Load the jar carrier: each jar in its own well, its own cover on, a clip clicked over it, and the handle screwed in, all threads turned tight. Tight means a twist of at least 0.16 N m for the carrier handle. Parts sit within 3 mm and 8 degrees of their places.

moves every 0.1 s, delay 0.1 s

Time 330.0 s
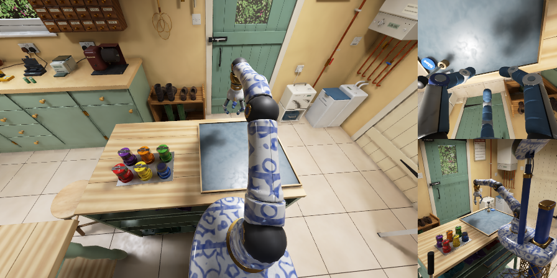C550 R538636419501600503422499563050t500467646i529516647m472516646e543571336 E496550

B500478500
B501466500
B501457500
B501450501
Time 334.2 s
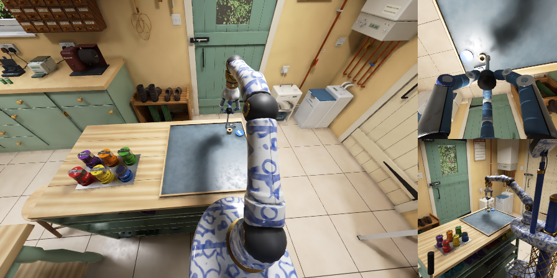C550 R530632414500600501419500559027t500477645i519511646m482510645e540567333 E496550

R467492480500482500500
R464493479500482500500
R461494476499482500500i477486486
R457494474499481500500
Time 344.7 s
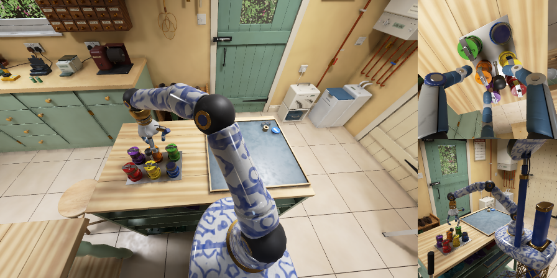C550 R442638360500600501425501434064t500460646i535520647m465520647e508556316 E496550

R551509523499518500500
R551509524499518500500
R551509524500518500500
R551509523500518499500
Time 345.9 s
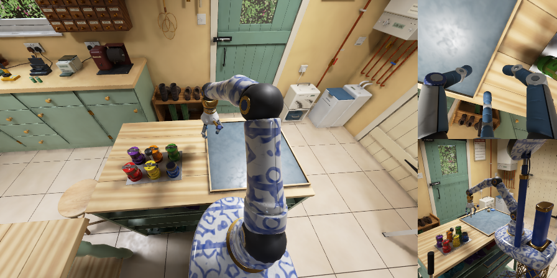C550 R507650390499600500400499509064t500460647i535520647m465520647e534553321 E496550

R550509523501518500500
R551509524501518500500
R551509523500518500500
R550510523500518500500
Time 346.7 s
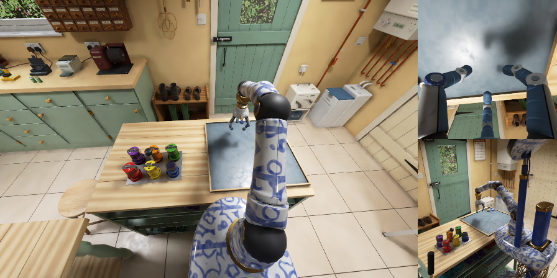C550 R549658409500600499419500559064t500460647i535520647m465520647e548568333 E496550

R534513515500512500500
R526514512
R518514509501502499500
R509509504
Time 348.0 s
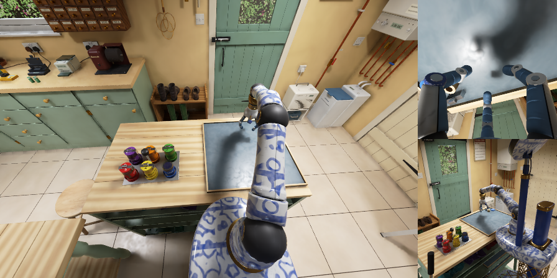C550 R566666417500600500431500573064t500460647i535520647m465520647e555581339 E496550

B501450500
B501446500
B500446500
B500449499
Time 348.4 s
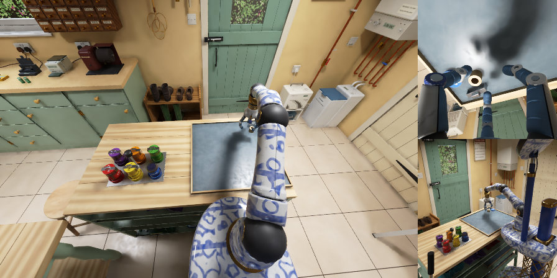C550 R565666417500600500431500573064t500460647i535520647m465520647e555581339 E496550

B500454499
B501462500
B501472500
B500483500
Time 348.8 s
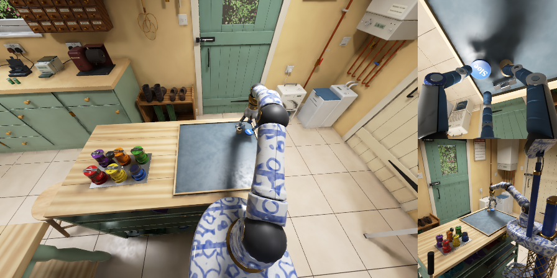C550 R565666417500600500431500573064t500460647i535520647m465520647e554581339 E496550

hold
hold
hold
hold
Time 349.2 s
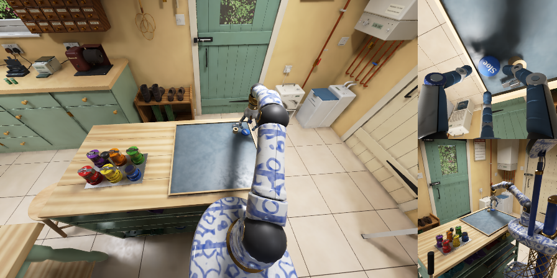C550 R565666417500600500431500573064t500460647i535520647m465520647e555581339 E496550

hold
hold
R498507500
R497516499
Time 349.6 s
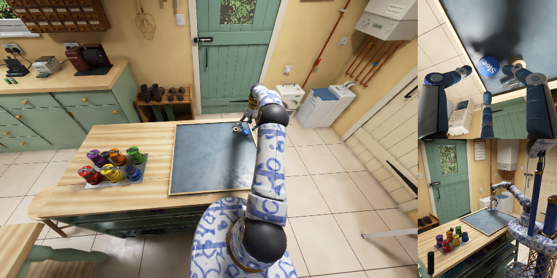C550 R565666417500600500431500573064t500460647i535520647m465520647e555581339 E496550

R498523499
R499525500t500503500i497498500m503498500
R500523500t500508500i492496500m508495500
R500518500t500506500i495498500m505497500
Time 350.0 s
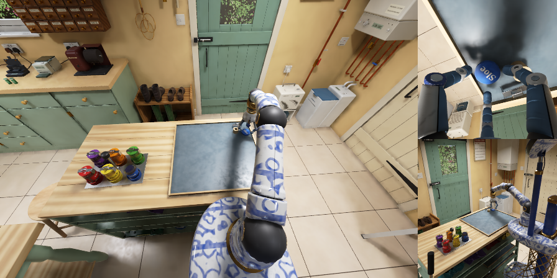C550 R565675417500600500431500573063t500461647i534520647m466520647e555584341 E496550

R500509500t500504499i494497498m506496498
R500503500t500507498i490494496m510494496
Rt500511497i486491495m515492495
hold
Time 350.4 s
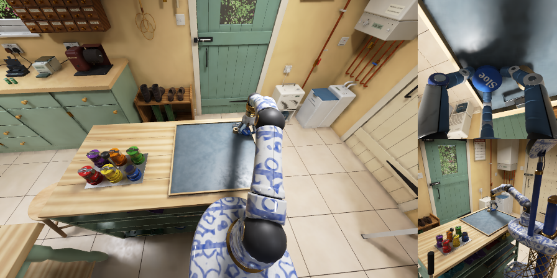C550 R565679417500600500431500573052t500466646i529517646m471517646e555587342 E496550

R500500500
Rm513492496
hold
Ri486493496
R500498500
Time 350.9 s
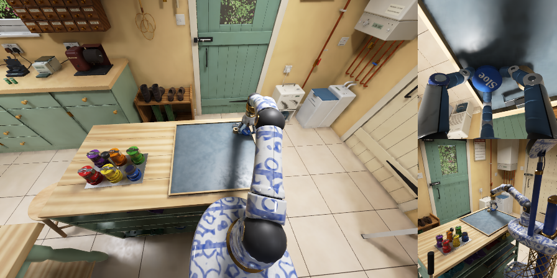C550 R565679417500600500431500573050t500466646i529516646m471516646e555587342 E496550

R499488500
R497476498
R487469493
R476467488500499500500
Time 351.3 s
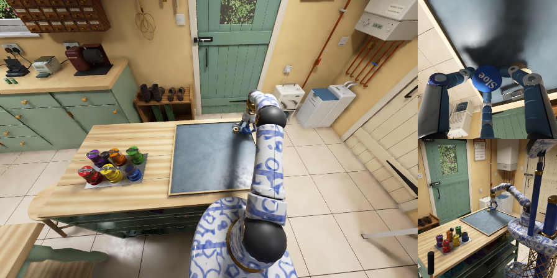C550 R564673416500600500431500573050t500466646i528516646m471516646e554584340 E496550

R464472483500492500500
R456479479499486500500
R452486477499484500500
R450491475499484500500
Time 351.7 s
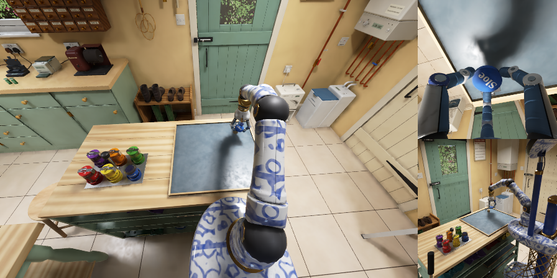C550 R547662409500600501422500563050t500466646i528516646m471516646e548569334 E496550

R449494475500485500500
R448494475500487500500
R449495475499487500500
R449495475499487501500
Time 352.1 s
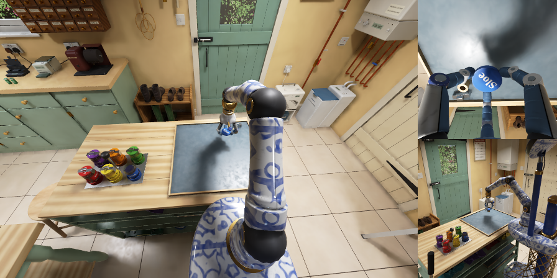C550 R526660398501600501411500545050t500466646i528516646m471516646e540559327 E496550

R449495476500487501500i488492496
R448494475500487500500
R448495475500487500500
R449495476499487500500
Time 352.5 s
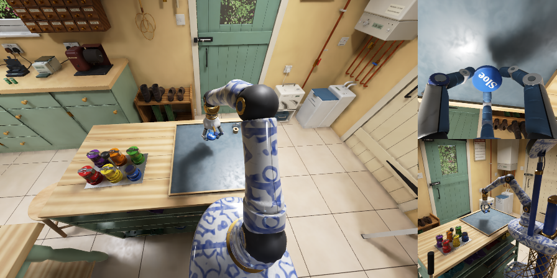C550 R504658387501600501404500527050t500466646i529516646m471516646e532554322 E496550

R449495476499487500500
R449495475500486501500
R449495475500486501500
R449495475500487500500
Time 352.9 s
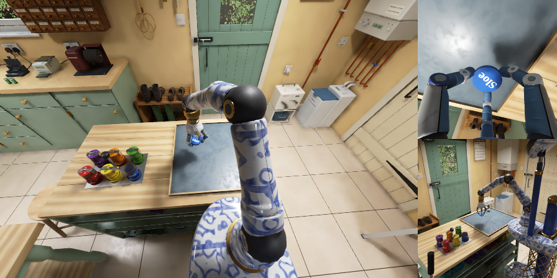C550 R482656377500600501400500507050t500466646i529516646m471516646e524552319 E496550

R449495476500487500500
R449495476500487501500
R449495475500487501500
R449495475500487500500
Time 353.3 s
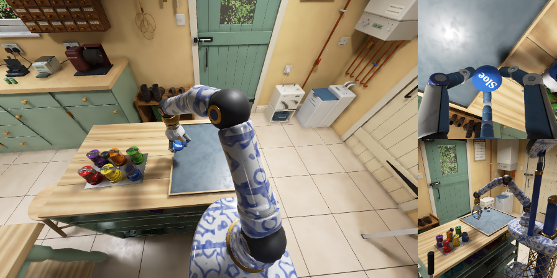C550 R460654366500600501401500488050t500466646i529516646m471516646e515553316 E496550

R448495475500487500500
R449495475500487501500
R449495475500487501500
R449495475500487500500
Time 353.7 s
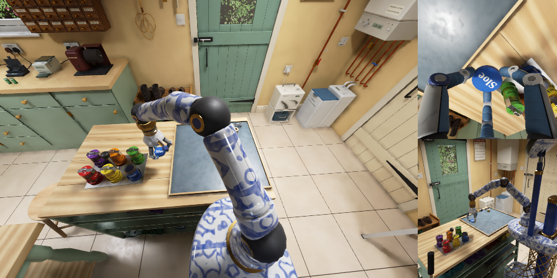C550 R438651356499600501405500469050t500466646i529516646m471516646e504557315 E496550

R449496475500486500500
R449497476500485501500
R453500477500485501500
R457503479500487501500
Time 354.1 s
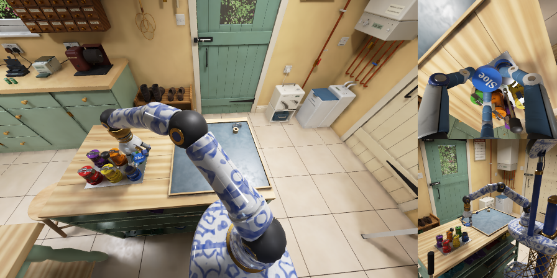C550 R417650345499600501414500450050t500466646i529516646m471516646e491565313 E496550

R467507484500492501500
R478509489
R490507495
hold
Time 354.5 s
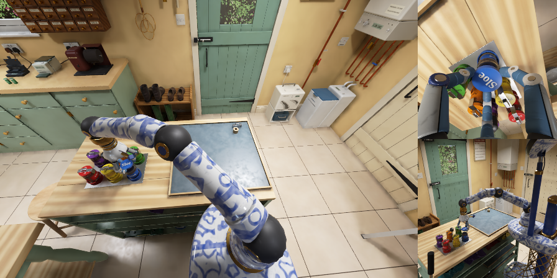C550 R404653339499600500419499441050t500466646i529516646m471516646e480575310 E496550

hold
hold
R499504501
R499509501
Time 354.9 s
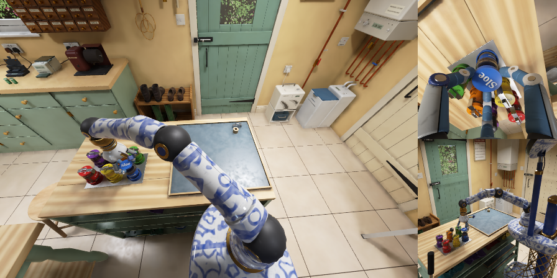C550 R404653339499600501419499441050t500466646i529516646m471516646e480576310 E496550

R500511501500500499500
R501510500
R500510500
R500509500t500508497i490495497m510494497
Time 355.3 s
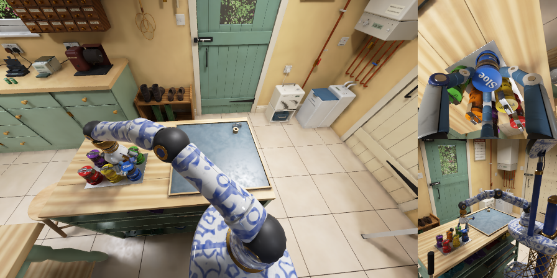C550 R404658339499600501419500441050t500466646i529516646m471516646e479578310 E496550

R500506500t500503499i497498499m503498499
Rt500499500i501500500m499500500
Rt500499500i501500500m499501500
Rt500498500i502501500m499501500
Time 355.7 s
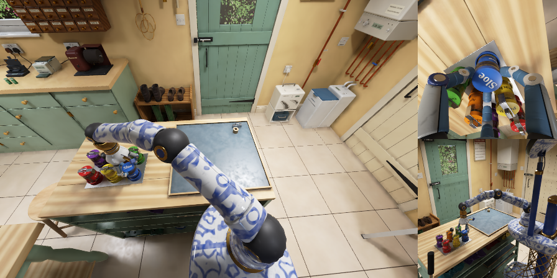C550 R404660339499600501419500441053t500465646i530517646m470517646e478579311 E496550

Rt500498500i502501500m498501500
Rt500496500i504503500m496502500
hold
hold
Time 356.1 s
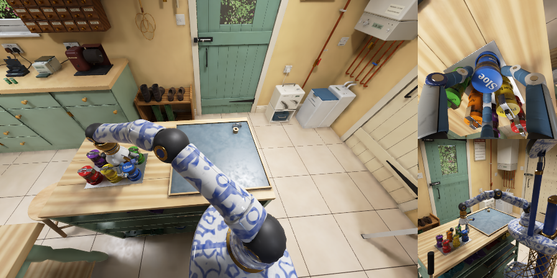C550 R404660339499600501419500441060t500462646i533518646m467519647e478579311 E496550

Rm499501500
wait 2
R502490501
R505481503t500502500i498499500m502499500
R515481509500501500500t500508500i493496500m507496500
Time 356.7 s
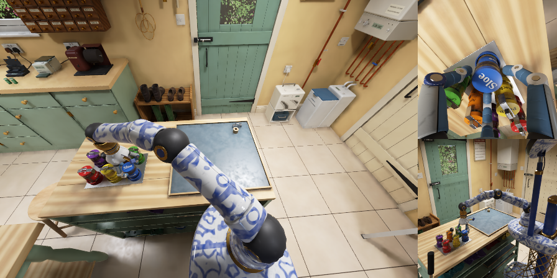C550 R404659339500600501419500441063t500460646i534520646m466520647e479578310 E496550

R526486516500503500500t500511500i490494500m510494500
R535491522501509501500t500511500i490494500m510494500
R541496525501515501500t500502500i497499499m503498499
R545499527500517501500t500505499i493496498m508496498
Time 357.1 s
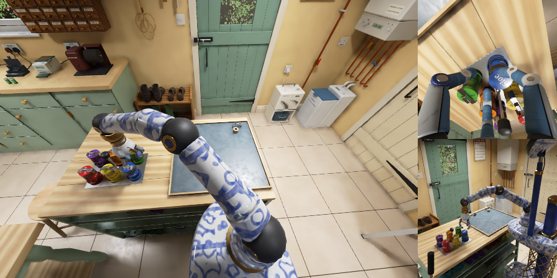C550 R414653346499600501416500446043t500471646i526515646m474515647e487570313 E496550

R547501529500516501500t500503500i497499500m503499500
R547502530500515501500t500503499i496498499m504498499
R547502530501514501500t500500501i501501501m499500501
R547503529501514501500t500501500i499499500m502499500
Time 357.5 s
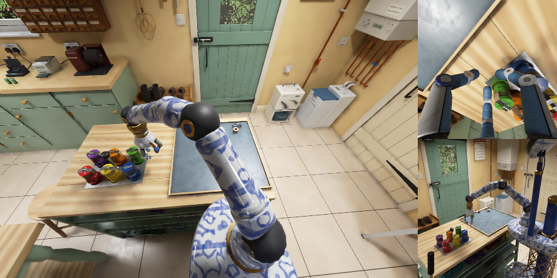C550 R433653358497600503405498468033t500475646i521513646m479512646e499561316 E496550

R548503529500514501500t500505499i494496498m507496498
R548503530500514501500t500501500i500499500m501500500
R547503529501514501500t500499501i502501501m497502501
R547503529501513500500
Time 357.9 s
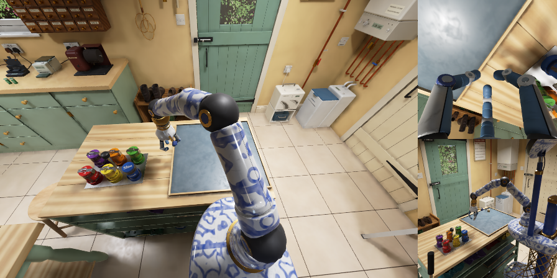C550 R453654370496600504401496488026t500478645i518510645m483510645e510557318 E496550

R548503529501513500500
R547503530501514501500
R547502529501514501500
R547503529501514501500
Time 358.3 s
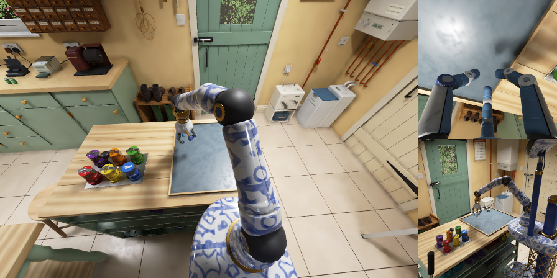C550 R473656383495600506400495509034t500475647i522512646m478513646e519556321 E496550

R547503529501514500500
R547503529501514500500
R547503529502514500500
R548503529502514500500
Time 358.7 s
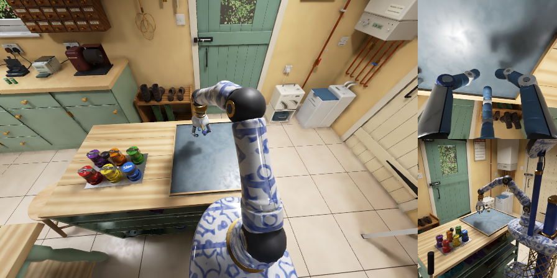C550 R493657395496600508404494529034t500475647i522512646m478513646e527558325 E496550

R547503529502514500500
R547503529502514500500
R547503529501513500500
R547503529501514500500
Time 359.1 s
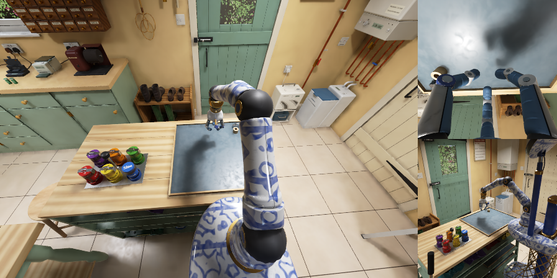C550 R513659408498599511412493548034t500475647i522512646m478513646e534562329 E496550

R546504529502514501500
R547504529503516500500
R546505529502516500500
R542507527502515500500
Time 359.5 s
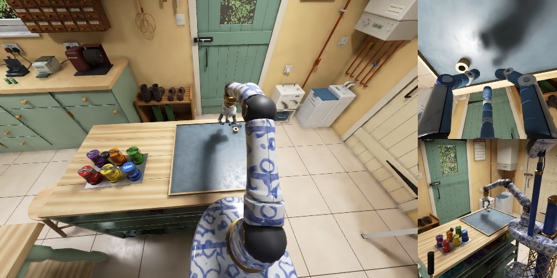C550 R534660421499599513425491565034t500475647i522512646m478513646e541571336 E496550

R537509523502512500500
R528511517502507500500
R518513512
R509509506
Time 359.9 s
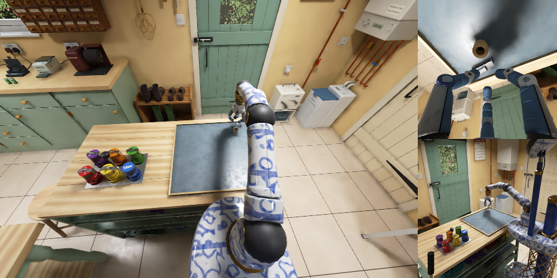C550 R549664430501599514437490577034t500475647i522512646m478513646e546584342 E496550

hold
hold
hold
R500507500498500500500
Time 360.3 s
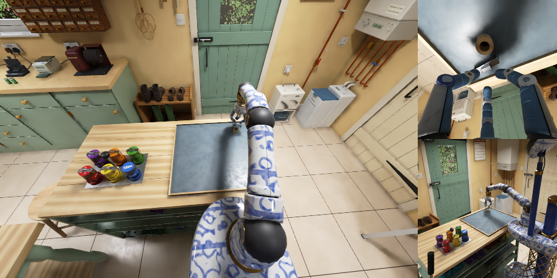C550 R552666432501599515437489577034t500475647i522512646m478513646e547587343 E496550

R500515499497499500500
R500520499
R499518499499500500500
R500511499
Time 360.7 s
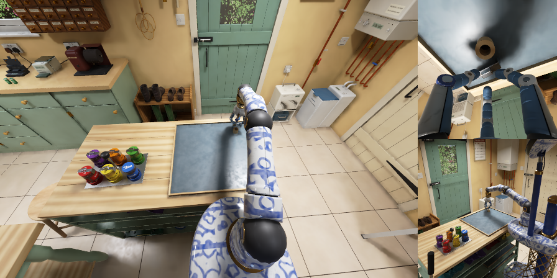C550 R552671431501599512437491577034t500475647i522512646m478513646e547592344 E496550

R500504501
Rt500503500i499500501m502499500
Rt500509500i494497501m507496500
Rt500505500i490495501m509494500
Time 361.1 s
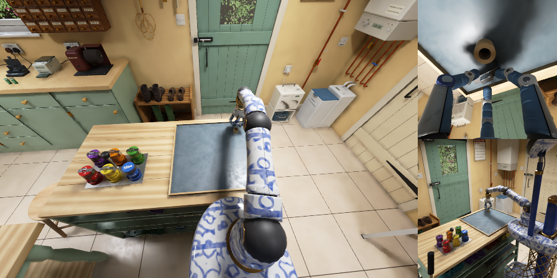C550 R552674432501599512437492577033t500476647i522512646m478513646e547594345 E496550

Rt500505500i491496500m504497500
Rt500504500i495498500m504497500
Rt500504499i497499499m503498499
Rt500508496i492495495m510494495
